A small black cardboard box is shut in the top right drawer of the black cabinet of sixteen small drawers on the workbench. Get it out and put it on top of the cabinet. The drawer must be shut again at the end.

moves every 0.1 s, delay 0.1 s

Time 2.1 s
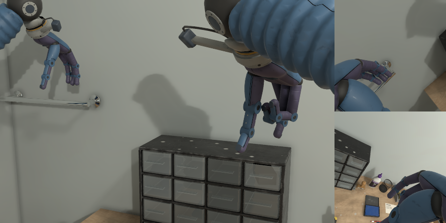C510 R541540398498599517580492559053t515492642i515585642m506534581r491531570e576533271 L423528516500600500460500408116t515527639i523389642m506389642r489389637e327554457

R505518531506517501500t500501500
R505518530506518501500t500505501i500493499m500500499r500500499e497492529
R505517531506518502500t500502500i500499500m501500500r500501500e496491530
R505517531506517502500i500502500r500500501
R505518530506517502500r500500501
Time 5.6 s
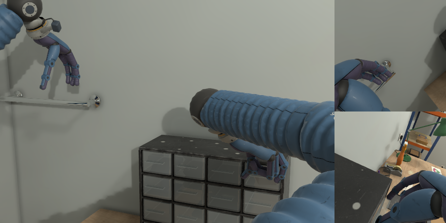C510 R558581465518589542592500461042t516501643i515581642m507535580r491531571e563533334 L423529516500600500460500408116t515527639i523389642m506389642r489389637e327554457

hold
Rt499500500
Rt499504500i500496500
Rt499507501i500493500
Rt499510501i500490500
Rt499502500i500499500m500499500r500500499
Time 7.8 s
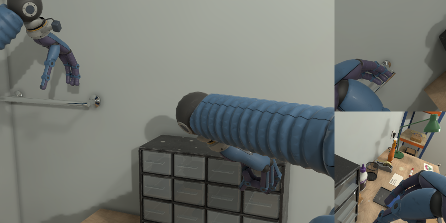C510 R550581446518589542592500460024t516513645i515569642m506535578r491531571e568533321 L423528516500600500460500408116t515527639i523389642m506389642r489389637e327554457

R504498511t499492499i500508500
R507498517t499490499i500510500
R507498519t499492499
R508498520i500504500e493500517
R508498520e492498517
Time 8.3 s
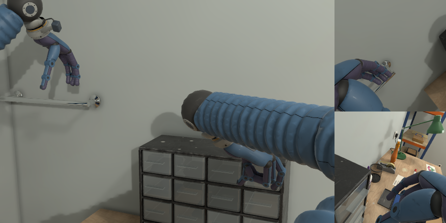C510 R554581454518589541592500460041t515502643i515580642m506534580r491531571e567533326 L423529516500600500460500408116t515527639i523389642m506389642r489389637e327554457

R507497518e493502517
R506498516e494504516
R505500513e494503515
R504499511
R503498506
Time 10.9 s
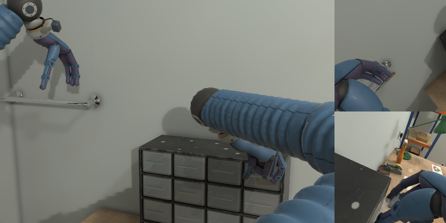C510 R558581464516589542592502460032t516508644i515574642m507536568r491534559e564534333 L423529516500600500460500408116t515527639i523389642m506389642r489389637e327554457

R498497493
R498497492
R498497494
R499497496
hold
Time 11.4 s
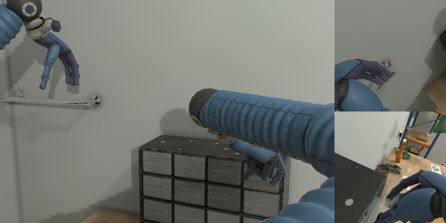C510 R557581462516589543592502460033t517508644i515574642m507537566r491535558e564534332 L423528516500600500460500408116t515527639i523389642m506389642r489389637e327554457

hold
R498497494
R496497489
R494497483
R492497479t498538500e503498492
R490497475e504498489
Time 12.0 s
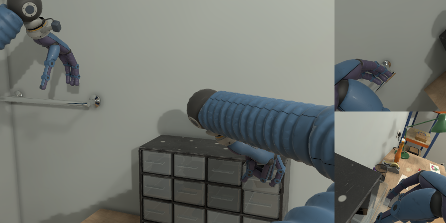C510 R555581458517589542592502460033t517508644i515574642m507537566r491535558e566534329 L423528516500600500460500408116t515527639i523389642m506389642r489389637e327554457

R488498472e505499487
R487498470e505499486
R488497470e504498487
R489498473
R490498477
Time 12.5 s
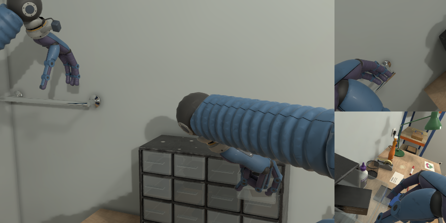C510 R549581444517589543592502460033t516508644i515574642m507537566r491535558e569533319 L423528516500600500460500408116t515527639i523389642m506389642r489389637e327554457

R492498482
R494498487
R497498493
hold
hold
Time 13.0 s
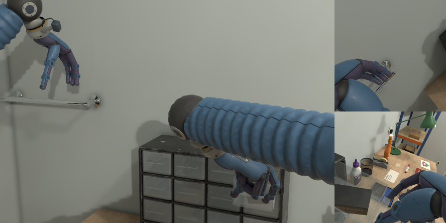C510 R546581436517589543592502460033t516508644i515574642m507537566r491535558e571534314 L423528516500600500460500408116t515527639i523389642m506389642r489389637e327554457

R500497499t498528501i502473491
R500495499t500509501i501490498
R499489498t500499500i501500500
R498480497499499498500i501500500
R497468499497497499500t500499500i500499500e494486503
R497465502495495500500t500497500i500503500m500499502r500499502e492483506
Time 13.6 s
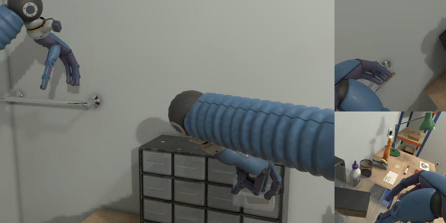C510 R546578436517589542592501460034t516507644i516575643m507537566r491535558e571533314 L423529516500600500460500408116t515527639i523389642m506389642r489389637e327554457

R498474509491492501500t500494499i500506500m500500505r500498506 L498499500
R500487516488489503500t499494499i500507500m500499505r500498506
R501496519487488504500m500499508r500499507
R500499519488488503500m500499507r500498506
R500499518488487503500m500499507r500498505
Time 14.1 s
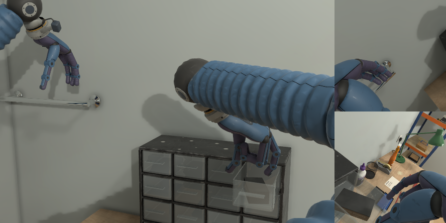C510 R545568441507596527597499476043t515500643i515582643m507535573r491533565e567527319 L423529516500600500460500408116t515527639i523389642m506389642r489389637e327554457

R499498518488487504500r500499503e489496523
R500498518488488503500
R500498516489489503500m500500501
R500499512492492502500
R499499508495495501500
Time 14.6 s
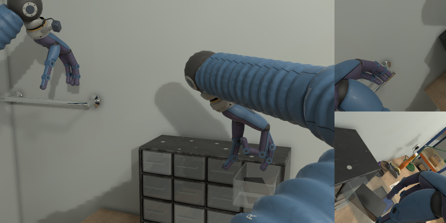C510 R545568450497600505600503498044t515500643i515583643m506534580r491531570e562525330 L423529516500600500460500408116t515527639i523389642m506389642r489389637e327554457

R499499503 L499498498
R499498500500499500500
hold
R500498499500500500500
hold
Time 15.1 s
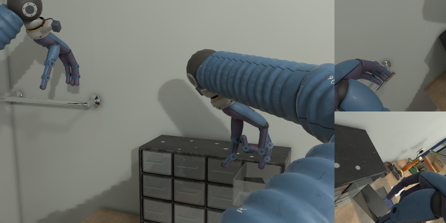C510 R545568452496600500600504503044t515500643i515583643m506534580r491531570e560524332 L423528516500600500460500408116t515527639i523389642m506389642r489389637e327554457

R499499499t508508501i507511499m499497494r500498494
Rt507520502i507516500m499499492
Rt505526502i506516499m499499492r500498494
Rt502527501i502511500m500498493r500499496
Rt502525499i501508500
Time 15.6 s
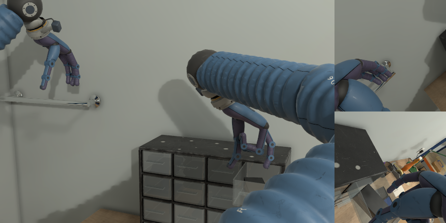C510 R545569452496600500600504503033t522518645i522598642m505533572r491529564e560525332 L423529516500600500460500408116t515527639i523389642m506389642r489389637e327554457

Ri500506500
hold
hold
hold
hold
R500504499
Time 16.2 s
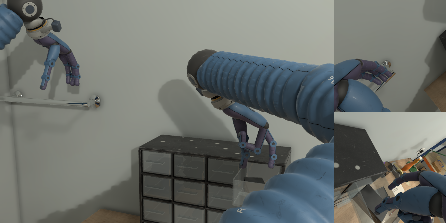C510 R545569452496600500600504503011t524543644i523607642m506531567r491529562e560525332 L423529516500600500460500408116t515527639i523389642m506389642r489389637e327554457

R501510499
R501513499
R499511500
R498505499e499502504
hold
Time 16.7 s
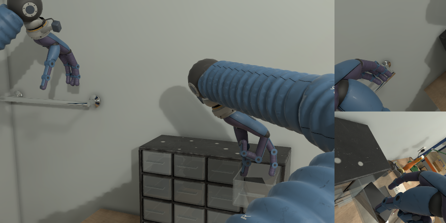C510 R546574453496600500600504503011t524543644i523607642m506531567r491529562e561527333 L423529516500600500460500408116t515527639i523389642m506389642r489389637e327554457

hold
R499498499
R499499500
R499502500
R498506499
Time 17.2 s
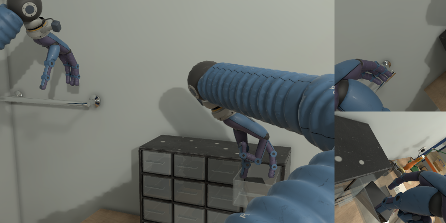C510 R546575452496600500600504503011t524543644i523607642m506531567r491529562e561527332 L423529516500600500460500408116t515527639i523389642m506389642r489389637e327554457

R498509499
R498511499
R499511499
R499509499t499500500
hold
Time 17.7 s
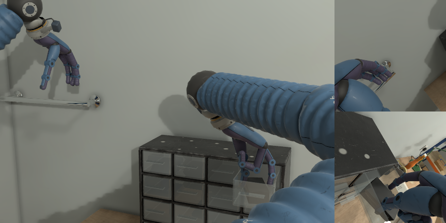C510 R545580452496600500600504503011t524543644i523607642m506531567r491529562e562530333 L423529516500600500460500408116t515527639i523389642m506389642r489389637e327554457

R499499499
hold
hold
Ri501492502
hold
Ri500492501
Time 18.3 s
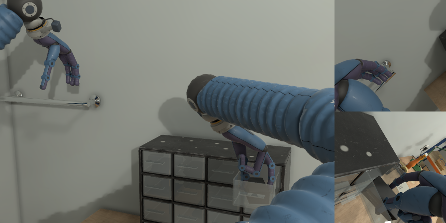C510 R545582453496600500600504503010t523543644i523605643m506531567r491529562e563530333 L423529516500600500460500408116t515527639i523389642m506389642r489389637e327554457

Rt501500500i500492501
Rt501503499i500492501
Rt502505499i500492501
Rt502506499
hold
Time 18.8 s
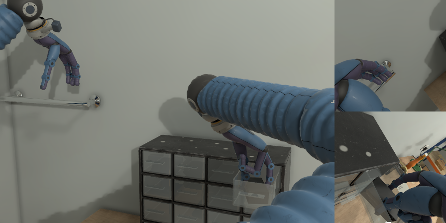C510 R546582452496600500600504503008t524542644i524600644m506531567r491529562e563530333 L423529516500600500460500408116t515527639i523389642m506389642r489389637e327554457

Rt501507499
hold
hold
R499492499
R499485499e496495504
R499474499e494489503
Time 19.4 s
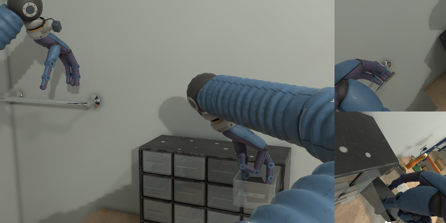C510 R546580452496600500600504503008t525543644i524600644m506531567r491529562e562530333 L423529516500600500460500408116t515527639i523389642m506389642r489389637e327554457

R498465499e493487503
R498462499e492487504
R498464498
R499472499
R499480499
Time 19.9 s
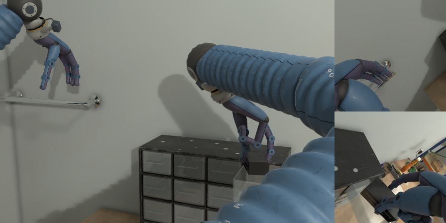C510 R545564452496600500600504503008t525543644i524600644m506531567r491529562e560523332 L423529516500600500460500408116t515527639i523389642m506389642r489389637e327554457

R500489499
hold
hold
hold
R500498506
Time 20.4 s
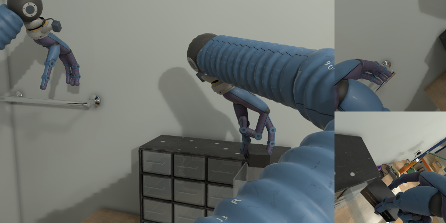C510 R546560452496600500600504503008t525543644i524600644m506531567r491529562e559521333 L423529516500600500460500408116t515527639i523389642m506389642r489389637e327554457

R503497516
R506497529e485501528
R509497539e479501536
R510496545e474502542
R511498547e471506545
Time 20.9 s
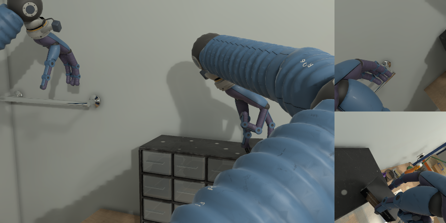C510 R549560467495600499600505503008t525543644i524600644m506531567r491529562e553521342 L423529516500600500460500408116t515527639i523389642m506389642r489389637e327554457

R511500542e473509542
R509505534e477512535
R506508519e486511523
R502510506e495510512
R501506499e498506506
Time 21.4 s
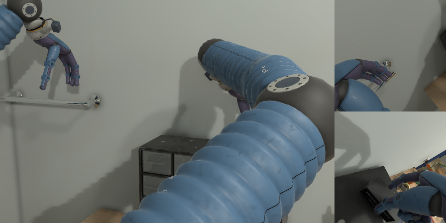C510 R554563485495600499600505503008t525543644i524600644m506531567r491529562e542524359 L423529516500600500460500408116t515527639i523389642m506389642r489389637e327554457

Re498504505
hold
hold
R499499499
hold
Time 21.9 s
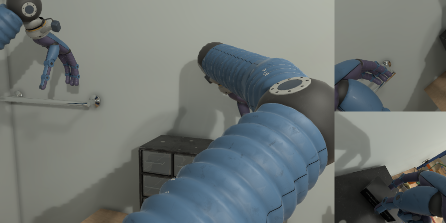C510 R554564485496600500600504503008t525543644i524600644m506531567r491529562e542525359 L423529516500600500460500408116t515527639i523389642m506389642r489389637e326554457

Rt497486501i500508499
Rt495484501i499508499
Rt495484500i499508498
R500499499t499496500i500508498
Rt501503499i500507498
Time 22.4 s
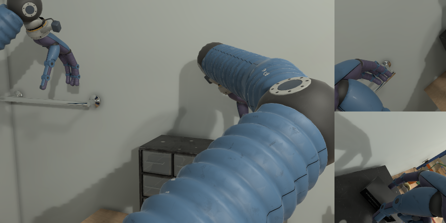C510 R554565485496600500600504503028t520527645i523609642m506530567r491529562e542525359 L423529516500600500460500408116t515527639i523389642m506389642r489389637e327554457

Rt502504500i500505499
Ri500503499
Rt501501500
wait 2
R500489498
R498481495
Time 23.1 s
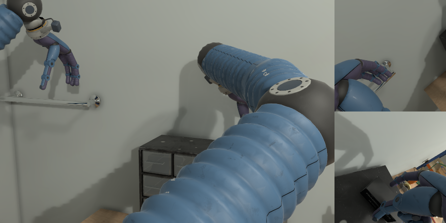C510 R554565485496600500600504503027t522532644i523616640m506530567r491529562e542525360 L423529516500600500460500408116t515527639i523389642m506389642r489389637e327554457

R491480482503501500500
R484486467507502499500e520493471
R480494456509503499500e527495461
R476501450510503499500e529500458
R475505449511503499500e529504456
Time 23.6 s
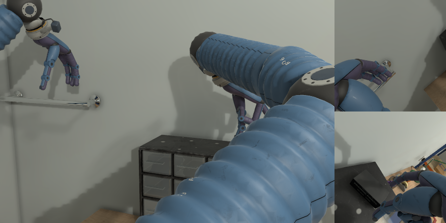C510 R548558474498600509600502501027t523532644i523616640m506531567r491529562e550521347 L423529516500600500460500408116t515527639i523389642m506389642r489389637e327554457

R474507449511503499500e526507458
R473506449511503500500e523508461
R473506449510504500500e520509464
R473506449510504499500e517508466 L498498499
R474510450510503499500e515510469 L498499499
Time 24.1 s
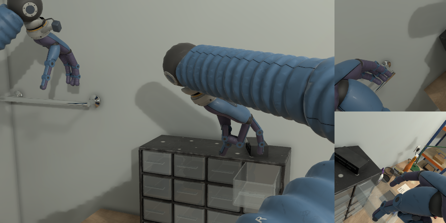C510 R534561448501595530600500495027t523532644i523616640m506531567r491529562e564523322 L423528516500600500460500408116t515527639i523389642m506389642r489389637e327554457

R479521459508502500500e513514476
R485532472505502500500e511517487
R495534494502501500500e505516503
R504526514e501511512
R509514524e498507517
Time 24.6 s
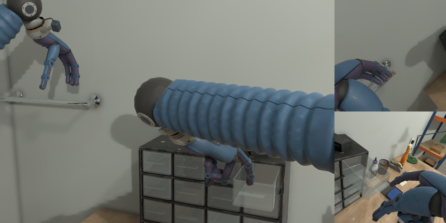C510 R526574432504590542600500491027t523532644i523616640m506531567r491529562e570529311 L423528516500600500460500408116t515527639i523389642m506389642r489389637e327554457

R511503527e495503519
R512497531e493501522
R514497536e492502525
R516497539i500501500e491501527
R516498538e490501527
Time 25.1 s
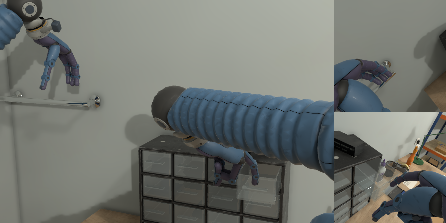C510 R533578448504591541600500491027t523532644i523616640m506531567r491529562e568531321 L423528516500600500460500408116t515527639i523389642m506389642r489389637e327554457

R513498531
R509499522
R507497515i500499500
R505497511i501499500
R502498506
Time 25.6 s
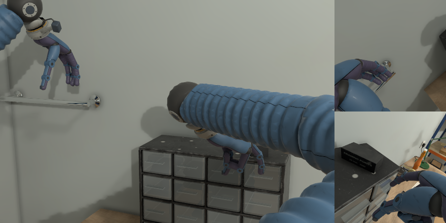C510 R540578464504591541600500491027t523532644i523617640m506531567r491529562e564531330 L423529516500600500460500408116t515527639i523389642m506389642r489389637e327554457

hold
Ri501501500
Ri502501500
R499498499t495480500i492465501m501505511r500501507
R497497494t492465498i494462501m501504513
R494496488t494468497i495479499m501504509e501498496
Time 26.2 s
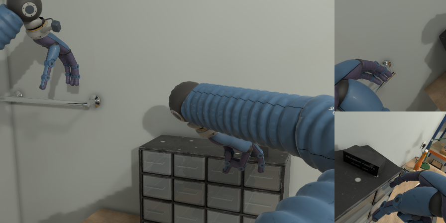C510 R540577466504591542600500491027t521527645i520606642m506531570r491529563e564532332 L423529516500600500460500408116t515527639i523389642m506389642r489389637e327554457

R490492479t497476498i499506500m500500503r500502503e503496490
R487487472t499486500i499515500m500500501e505497486
R487483470t499489499i499513500e505496485
R488482473i500507500e503494487
R491484480t500496498
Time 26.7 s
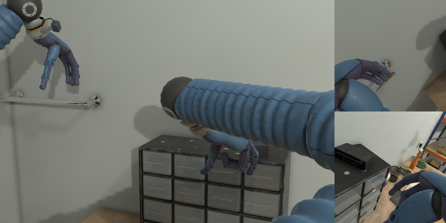C510 R536573455504591542600500491063t515488643i515596642m507534580r491531570e566529324 L423528516500600500460500408116t515527639i523389642m506389642r489389637e327554457

R494489487
R496494494
hold
hold
hold
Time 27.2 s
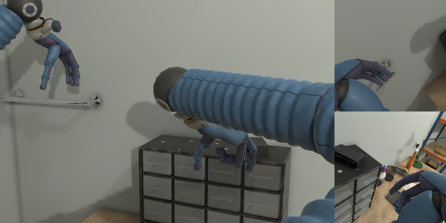C510 R533569449504591542600500491068t515484641i515598642m507535580r491531570e567527320 L423529516500600500460500408116t515527639i523389642m506389642r489389637e327554457

hold
hold
hold
hold
hold
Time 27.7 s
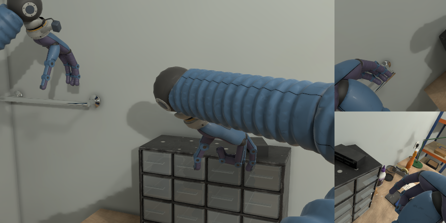C510 R533569448504591542600500491068t515484641i515598642m507535580r491531570e567527320 L423529516500600500460500408116t515527639i523389642m506389642r489389637e327554457

hold
hold
hold
hold
hold
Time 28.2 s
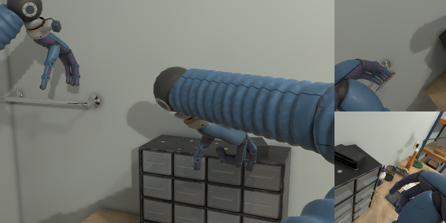C510 R533569449504591542600500491068t515484641i515598642m507535580r491531570e567527320 L423529516500600500460500408116t515527639i523389642m506389642r489389637e327554457

done
